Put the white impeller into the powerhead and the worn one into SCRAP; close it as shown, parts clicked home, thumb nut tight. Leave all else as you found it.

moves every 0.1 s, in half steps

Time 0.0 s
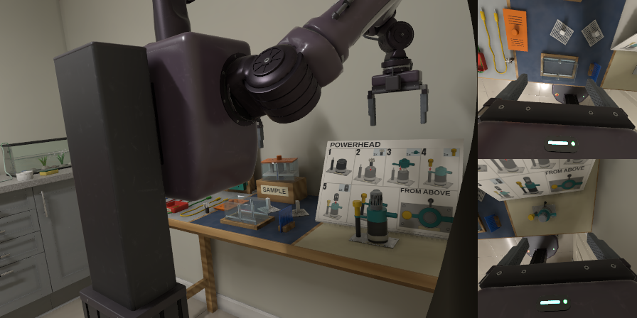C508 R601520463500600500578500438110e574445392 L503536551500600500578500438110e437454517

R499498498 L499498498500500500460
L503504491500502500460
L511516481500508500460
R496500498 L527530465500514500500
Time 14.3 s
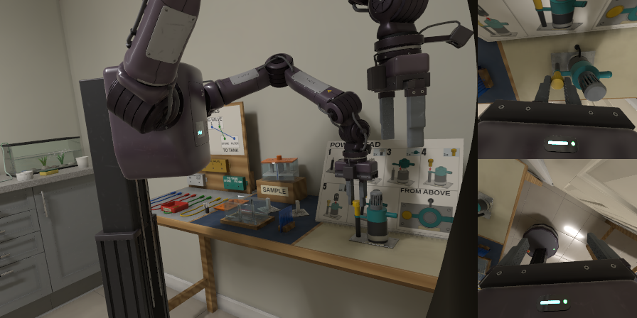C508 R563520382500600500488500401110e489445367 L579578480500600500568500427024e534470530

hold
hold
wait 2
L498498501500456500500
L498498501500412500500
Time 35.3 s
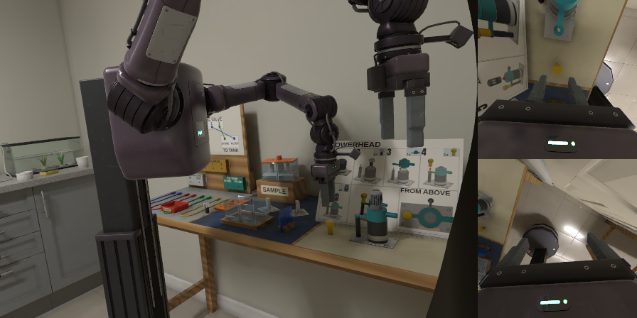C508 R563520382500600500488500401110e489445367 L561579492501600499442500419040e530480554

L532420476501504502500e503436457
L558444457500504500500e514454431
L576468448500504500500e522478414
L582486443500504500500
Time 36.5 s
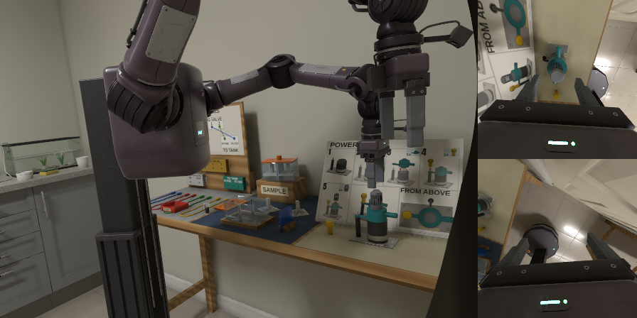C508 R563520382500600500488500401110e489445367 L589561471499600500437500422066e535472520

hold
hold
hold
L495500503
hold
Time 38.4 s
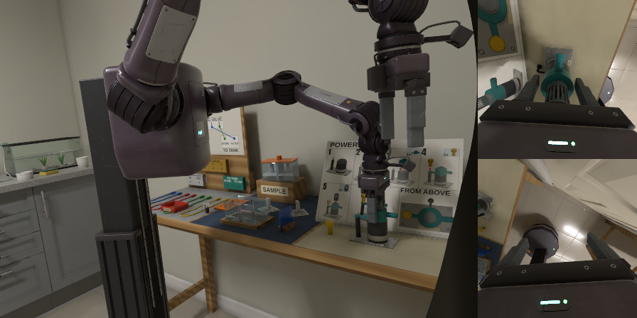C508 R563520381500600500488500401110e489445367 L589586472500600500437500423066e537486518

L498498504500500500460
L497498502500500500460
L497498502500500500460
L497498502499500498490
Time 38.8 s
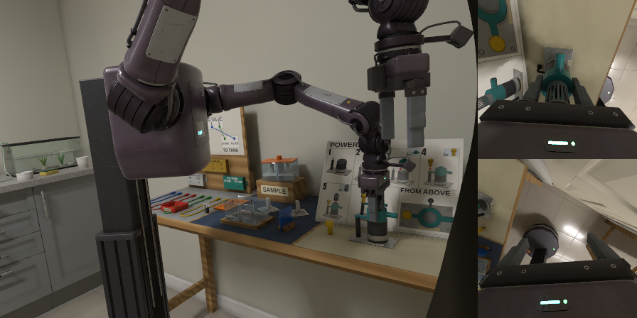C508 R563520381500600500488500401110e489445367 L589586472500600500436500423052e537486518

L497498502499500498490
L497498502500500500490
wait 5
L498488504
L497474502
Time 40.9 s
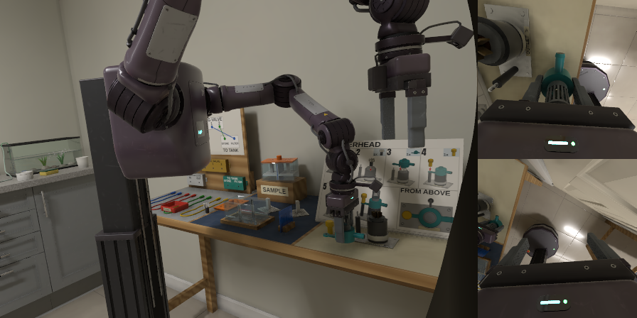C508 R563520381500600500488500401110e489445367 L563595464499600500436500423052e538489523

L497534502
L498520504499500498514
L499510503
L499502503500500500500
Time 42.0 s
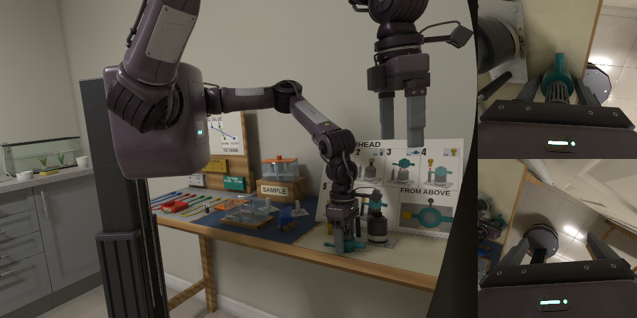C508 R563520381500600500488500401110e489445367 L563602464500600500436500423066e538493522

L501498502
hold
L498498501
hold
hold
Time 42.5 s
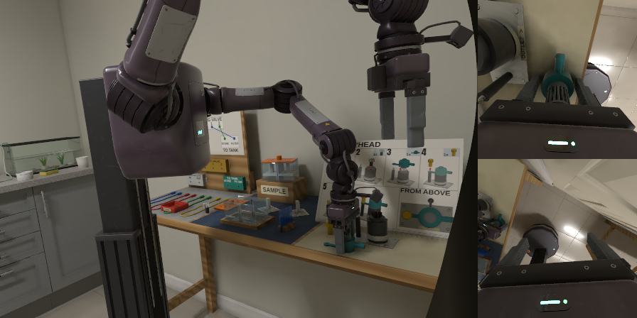C508 R563520381500600500488500401110e489445367 L564602464500600500436500423066e538493522

L497480502
L497458502
L499430503
L499410503500500500474e496444512
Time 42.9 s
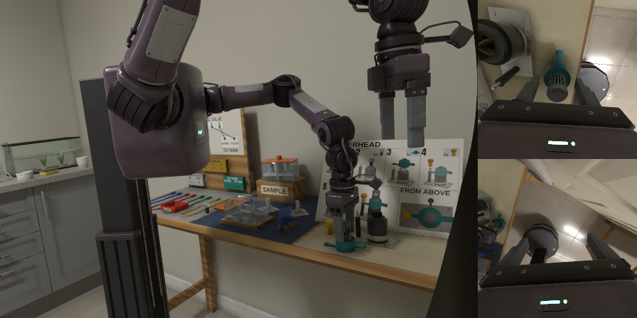C508 R563520381500600500488500401110e489445367 L564591464500600500436500423066e538488524

L509400506
L525408512
L555436519
L580466527
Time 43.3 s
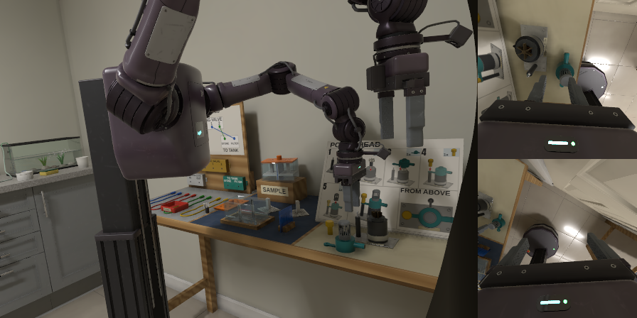C508 R563520381500600500488500401110e489445367 L573574466500600500436500423040e536477526

L586484529
L580492527
L555496519
L530496513
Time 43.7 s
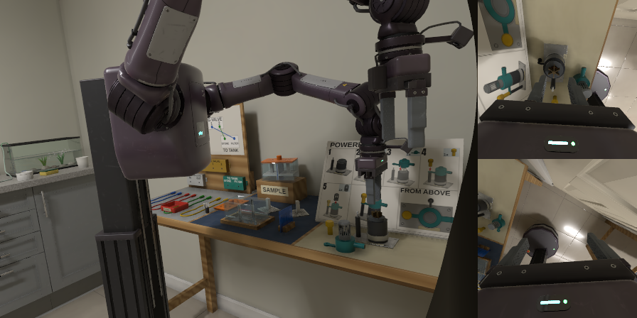C508 R563520381500600500488500401110e489445367 L587573471500600500436499423040e537479521

L513496508
hold
hold
hold
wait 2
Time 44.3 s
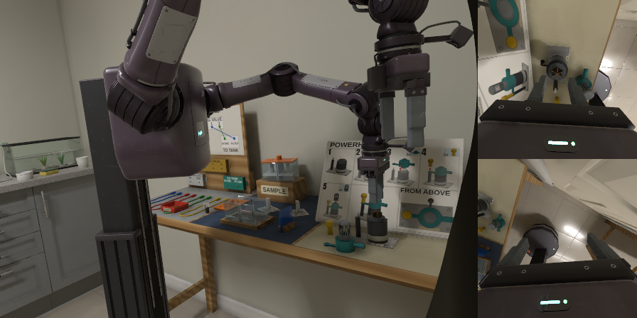C508 R563520381500600500488500401110e489445367 L589573471500600500436500423040e537479520

L495500503
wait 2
L497498502
hold
L497500502
L497514502
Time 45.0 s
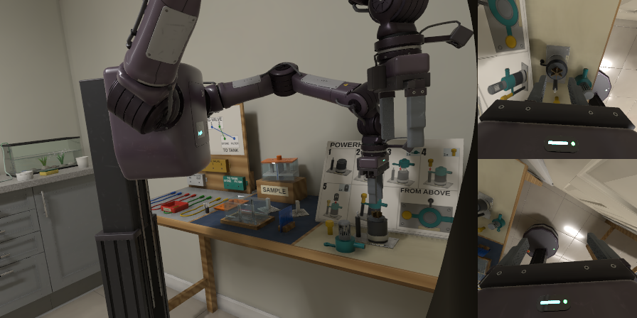C508 R563520381500600500488500401110e489445367 L589573471500600500436500423040e537479521

L499530503e502516482
L499540503
L498540501
L497532502
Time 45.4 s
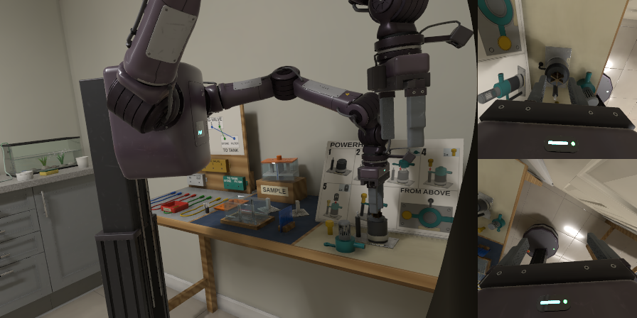C508 R563520381500600500488500401110e489445367 L589580471500600500436500423040e537483519

L497522502
L498510504
hold
hold
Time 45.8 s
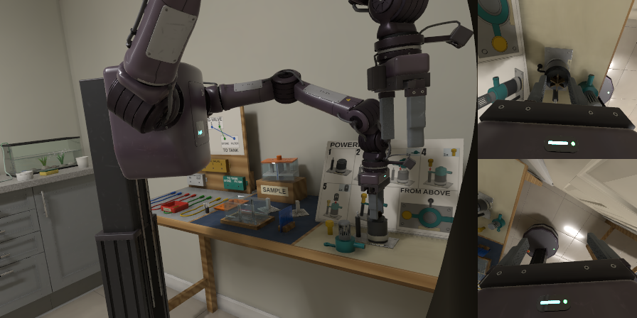C508 R563520381500600500488500401110e489445367 L589584472500600500436500423040e537485518

L497498502502500499482
hold
L497498502500500500500
hold
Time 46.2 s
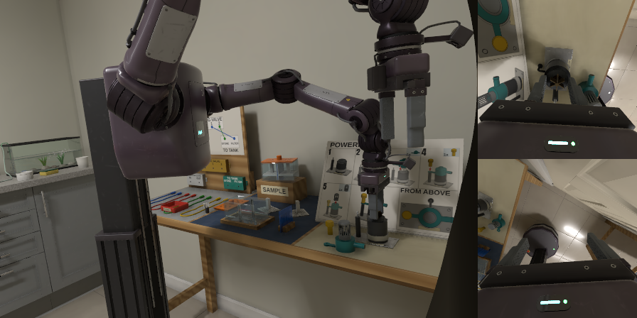C508 R563520381500600500488500401110e489445367 L589584472500600501436501423038e537485518

hold
hold
L498498501500500500494
hold
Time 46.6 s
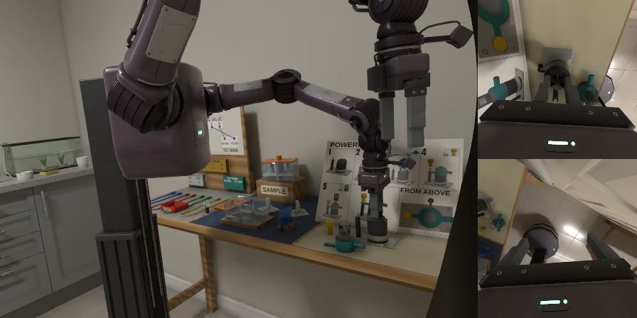C508 R563520381500600500488500401110e489445367 L589584471500600501436500423025e537485518

L497500502
hold
hold
L497482502
L497460502
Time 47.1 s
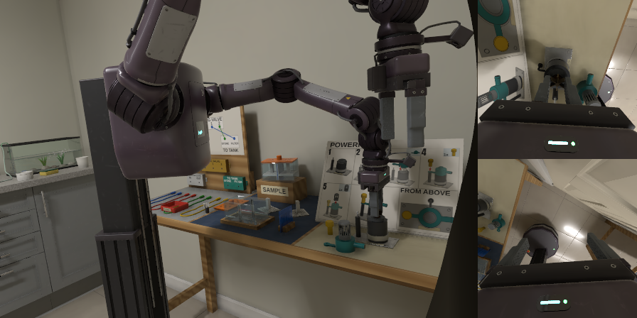C508 R563520381500600500488500401110e489445367 L589582471500600501436501423025e537484518

L494430506498510501500
L487414513498520501500
L465436538500524500500e488448551
L444470563500526500500e485460579
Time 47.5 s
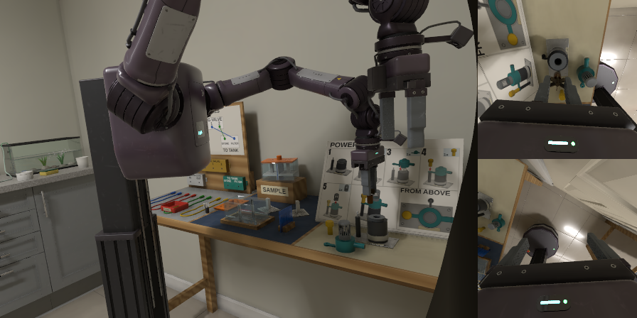C508 R563520381500600500488500401110e489445367 L586568475500600500427500431025e536473526

L432490578500528500500e481474591
L431496581500526500500e476480590
L430500579501526502500
L431498577499526503500
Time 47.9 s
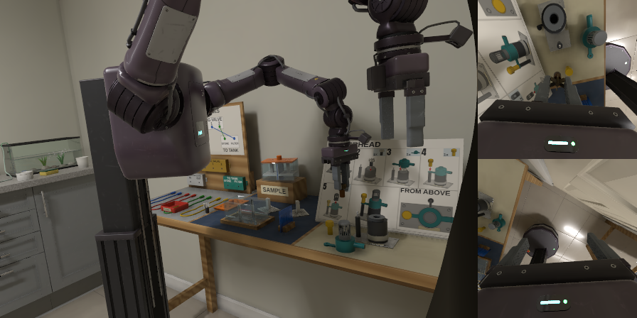C508 R563520382500600500488500401110e489445367 L570567494500600500414500450025e530468547

L430498575501526502500
L429500578500526500500
L429500578500524500500e449496575
L431498577501524502500
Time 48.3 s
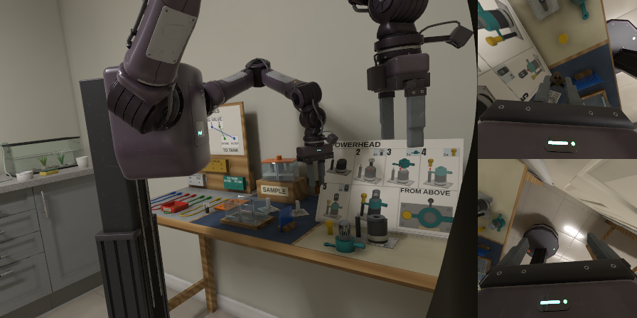C508 R563520382500600500488500401110e489445367 L555567511500600500406500467025e519467566

L437498572501524502500
L445500562500520500500
L459500544500514500500
L474498526501510502500
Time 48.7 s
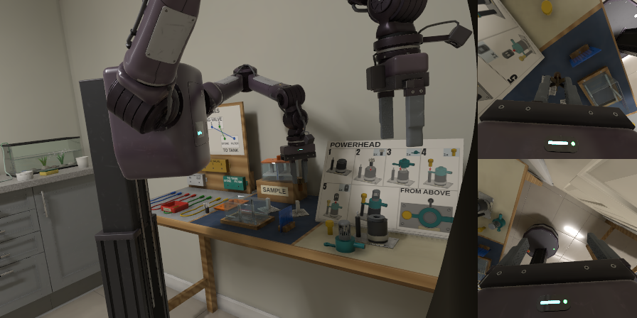C508 R563520382500600500488500401110e489445367 L544567523500600499402500480025e507470580

L487498513
hold
hold
hold
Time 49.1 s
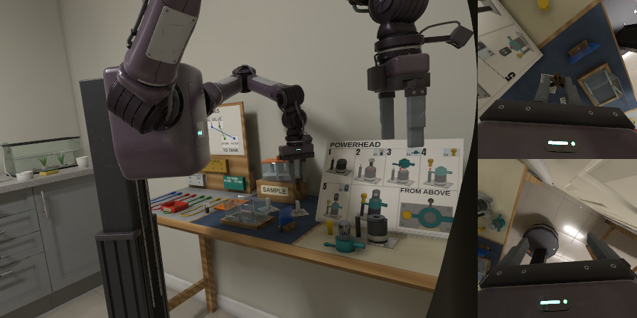C508 R563520382500600500488500401110e489445367 L544567524499600500402499482025e505470581

hold
hold
hold
L498498497
hold
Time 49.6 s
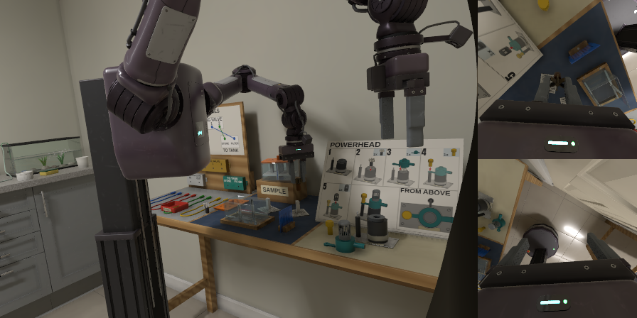C508 R563520382500600500488500401110e489445367 L544567524500600500402500482025e506470581

hold
hold
B498501503
B491505512
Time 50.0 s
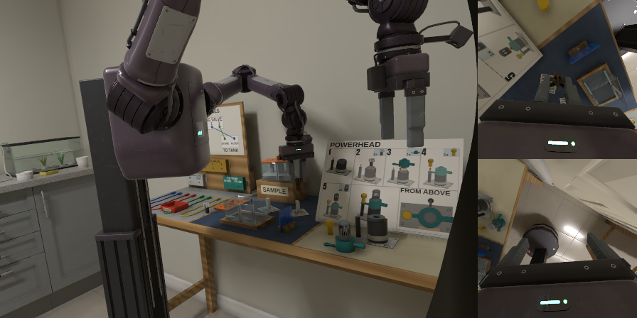C508 R563520382500600500489500401110e489445368 L543567524499600500402499481025e505470581

B481510524
B472514537
B463518548
L493498507499500498500 B455522558
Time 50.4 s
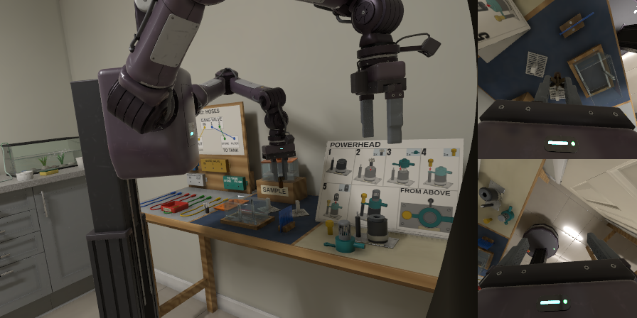C508 R562520398500600500497500400110e488445380 L530567537499600500404499473025e482470595

B449525566
B446526571
B444526574
B443526574
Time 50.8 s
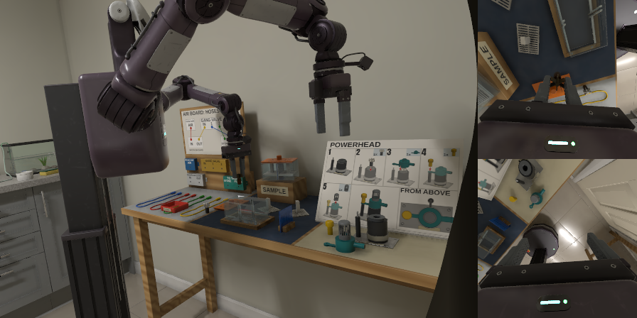C508 R549520444500600500520500402110e484445406 L486567572500600499413500451025e432470614

B443526573
B447525569
B452523563
B458520555
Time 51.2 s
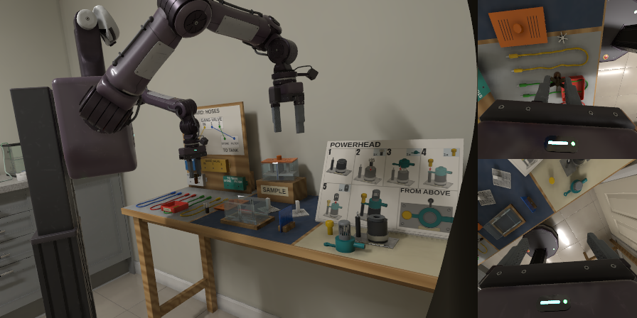C508 R529519480500600500540500409110e474445430 L440567592500600499425500434025e379470622

B466516545
B475512533
B485508521
B494504509
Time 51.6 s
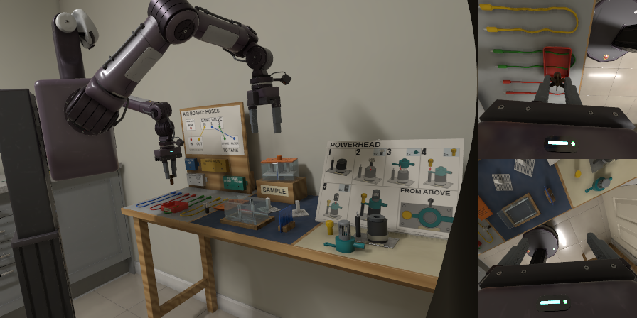C508 R516519496500600500550500413110e467446441 L416567598500600500432500426025e353470621

hold
hold
hold
hold
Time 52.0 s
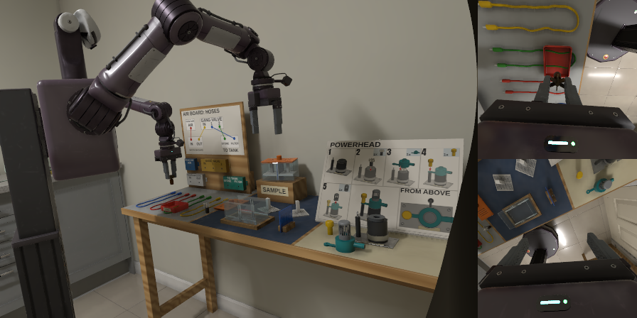C508 R518520497499600500550500414110e467445441 L417567599500600500433499426025e352470621

hold
hold
hold
hold
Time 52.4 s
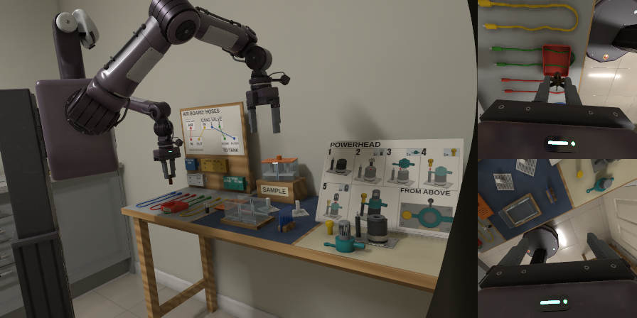C508 R517520497500600500550500414110e467445441 L416567599500600500433500426025e351470621

hold
L501514497
L501532494e522522505
L506558494e528546510
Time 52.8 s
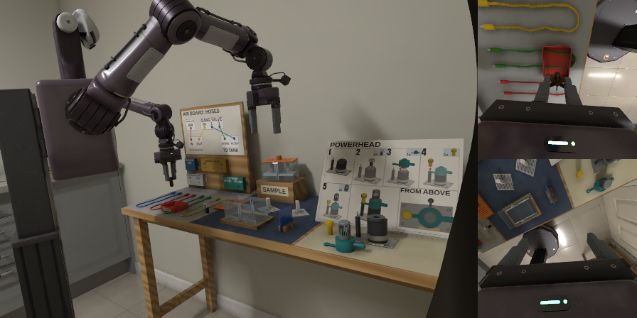C508 R517520497500600500550500414110e466445441 L417571598500600500433500426025e353472622

L510578493e535556510
L510582493e532554508
L506574494e527556504
L501556494e512548504
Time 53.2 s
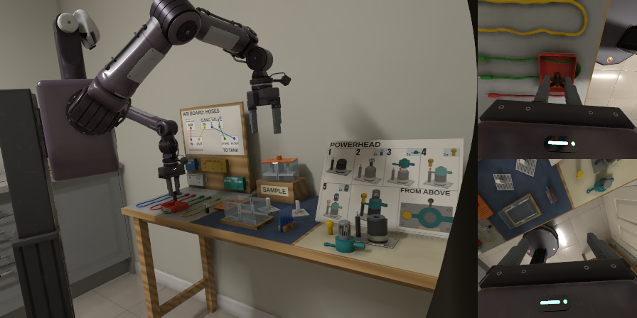C508 R517520497500600500550500414110e466446441 L419588597499600500433499426025e359484624

L498538497
L497526499
L499518498
L499510498
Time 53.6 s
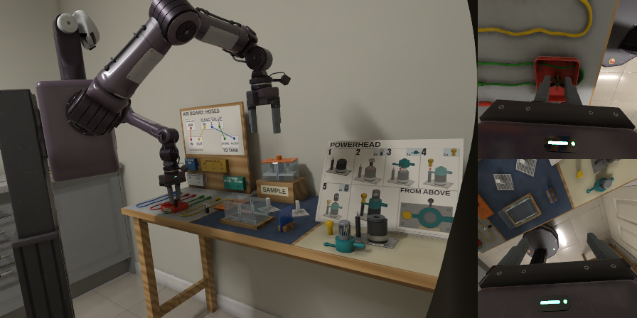C508 R517520497500600500550500414110e466446441 L419594597500600500433500426025e360489624

hold
hold
L497500499500500500515
hold
hold
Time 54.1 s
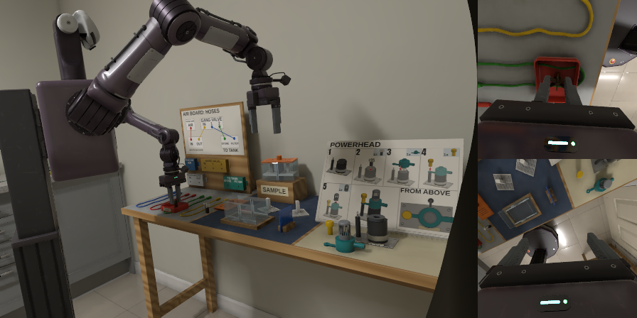C508 R517520497500600500550500414110e466446441 L419595597500600500433500426025e360489624

hold
hold
L499498498
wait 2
L499480498
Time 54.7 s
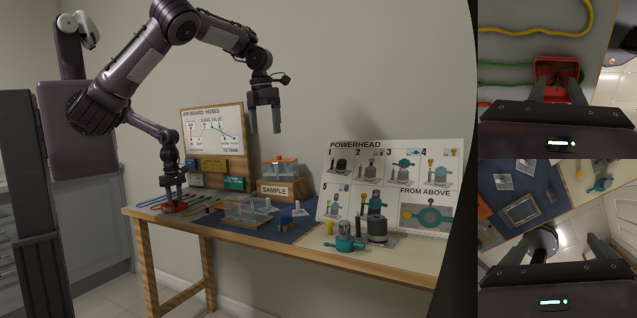C508 R517520497500600500550500414110e466446441 L419595597500600500433500426040e360489624

L499458498502502499500
L500432500502512499500
L502414496500524500500
L521422484500530500500e514462496
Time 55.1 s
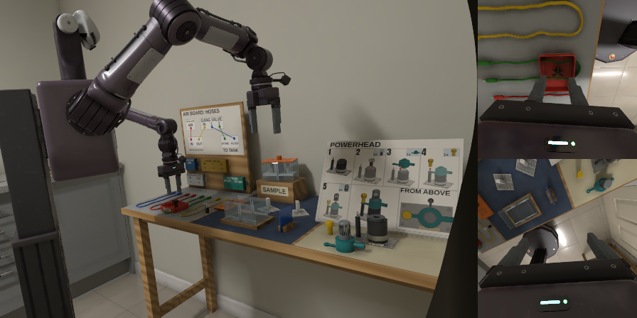C508 R517520497500600500550500414110e466446441 L419582597501600500426501433040e356484624

L542446472501534502500
L566472462501536502500
L581490452500534500500
L587498447500534500500
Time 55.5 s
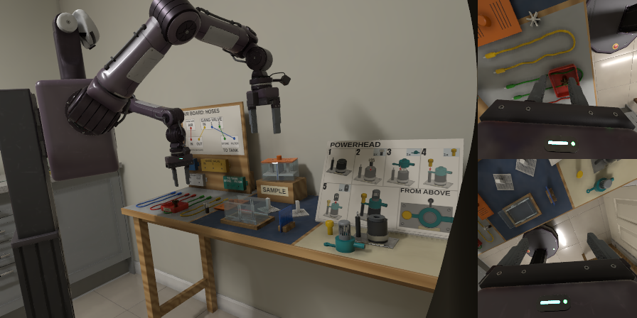C508 R517520497500600500550500414110e466446441 L433574589500600500411500454040e371479621

L586500446500534500500
L581504449500534500500e596492453
L572512453500534500500
L553528468501532497500
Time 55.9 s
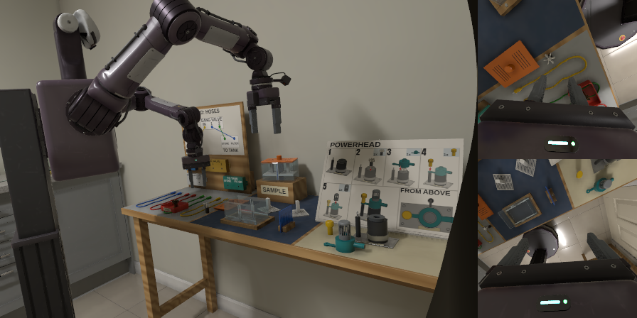C508 R517520497500600500550500414110e466446441 L449575579499600501403499476040e392478611

L533544481499528498500
L513540494499520498500
L502528499501512497500
L497516499
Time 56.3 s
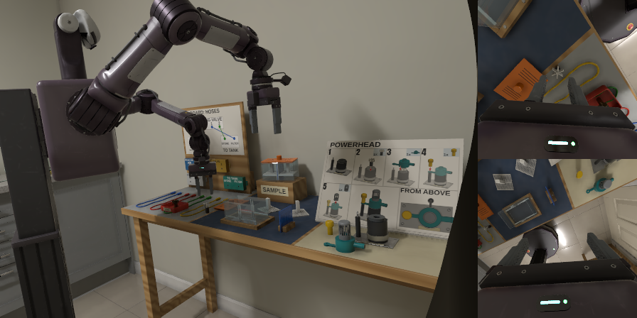C508 R517520497500600500550500414110e466446441 L456584575500600500400500495040e398482608

L497504499
L497498499500500500500
hold
L498500501
L498514501
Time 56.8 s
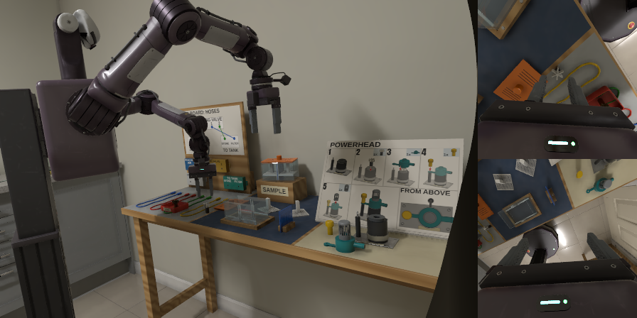C508 R517520497500600500550500414110e466446441 L456585575500600500400500495040e398482608

L496530501
L496540501498500501500
L498540501
L497532499
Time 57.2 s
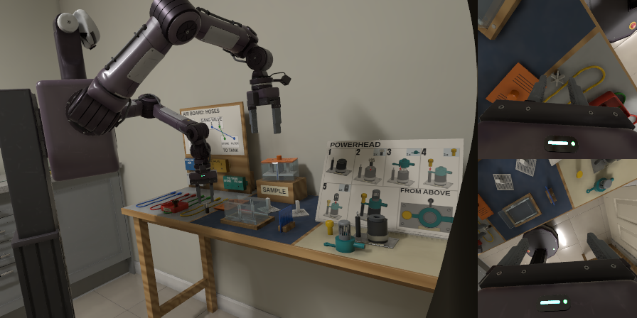C508 R517520497500600500550500414110e466446441 L456593575499600500400499495040e399487607

L497522499
L497512499
hold
hold
hold
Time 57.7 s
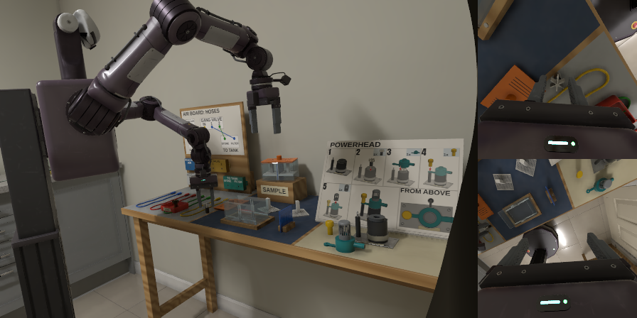C508 R517520497500600500550500414110e466446441 L456596575500600500400500495040e400489607

hold
hold
L498498501
hold
hold
hold
L497498499500500500482
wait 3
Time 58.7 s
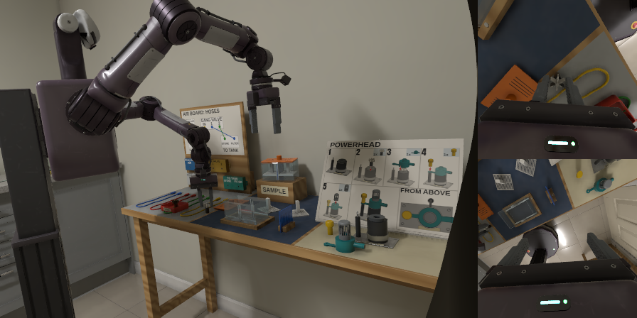C508 R517520497500600500550500414110e466446441 L456596575500600500400500495026e400489607

hold
L498500501500500500494
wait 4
L496480501
L496456501502500499500e493472504
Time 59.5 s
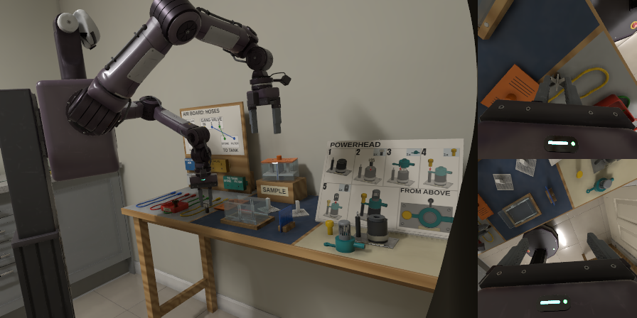C508 R517520497500600500550500414110e466446441 L455595576499600500400499495025e400488607

L499424498501508497500e491450501
L500402500500516500500e487444502
L511396505501520502500e491448497
L528406510500524500500e505450482
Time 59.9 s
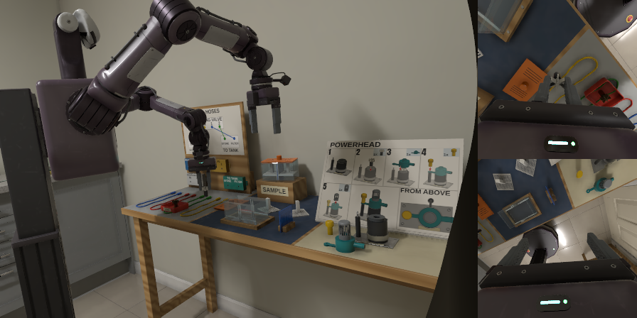C508 R517520497500600500550500414110e466445441 L457575576501600500400500505025e396477608

L558440522500524500500
L585470530500524500500
L591490533500522500500
L585498530500518500500
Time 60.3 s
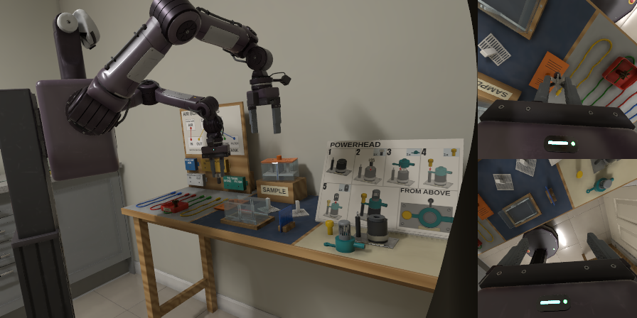C508 R517520497500600500550500414110e466445441 L473567582500600500403500523025e405473599

L559498521502512499500
L532498512501508497500
L512498507
hold
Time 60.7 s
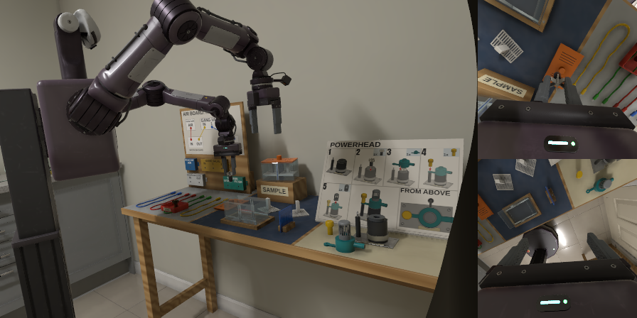C508 R517520497500600500550500414110e466445441 L483567585500600500405500530025e411474593

hold
hold
hold
L497498499
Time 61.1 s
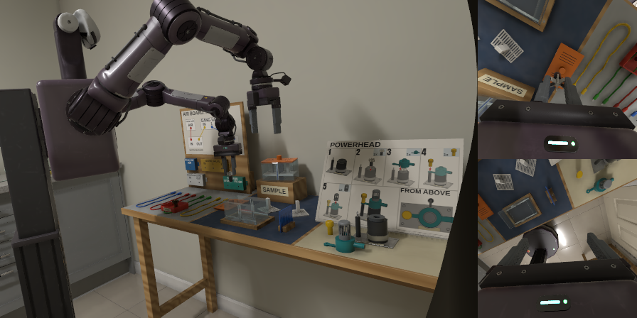C508 R517520497500600500550500414110e466445441 L483567585500600500405500530025e411474593

B501499498
B506497492
B512493484
B518489476
